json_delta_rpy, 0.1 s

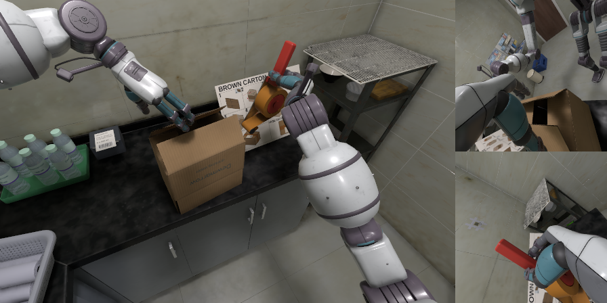R 826 -84 373, 79 61 -3, 56 -76 -33, 16, tips 23 40 153, 32 75 155, 6 76 153. L 631 227 337, 28 -14 -95, 39 92 -2, 119, tips 22 14 151, 30 -130 153, 6 -131 154. Base. Head 6 46. Camera 161 8 703, 69 7 -72, 10 -100 0

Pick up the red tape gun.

{"right": {"position": {"x": 4.7, "y": 1.4, "z": 5.3}, "rotation": {"roll": 1.0, "pitch": 0.3, "yaw": -0.4}, "grip": 0.01}}
